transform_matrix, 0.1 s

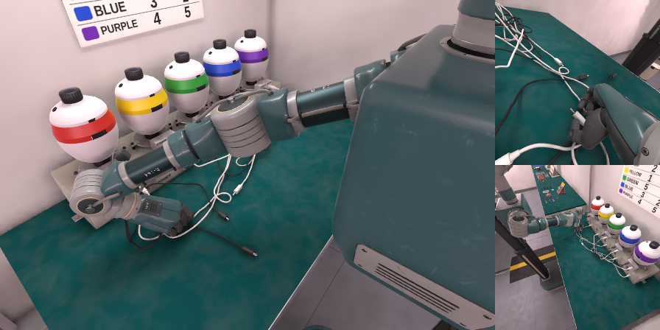R 507 66 1, 20 -30 -93, -82 -57 0, 11, tips 17 28 106, 18 66 107, 6 44 74, -10 40 66, -21 39 60. Base. Camera 63 287 538, 51 -59 -62, -77 -64 -3
matrix: 0.532 -0.822 0.203 0.507 -0.767 -0.569 -0.296 0.066 0.359 0.002 -0.933 0.001; gripper: 0.011; thumb: 0.017 0.028 0.106; index: 0.018 0.066 0.107; middle: 0.006 0.044 0.074; ring: -0.010 0.040 0.066; little: -0.021 0.039 0.060
base: 0.000 0.000 0.000

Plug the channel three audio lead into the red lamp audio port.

matrix: 0.502 -0.846 0.178 0.507 -0.801 -0.533 -0.273 0.070 0.326 -0.005 -0.945 0.001; gripper: 0.010; thumb: 0.017 0.029 0.106; index: 0.018 0.065 0.107
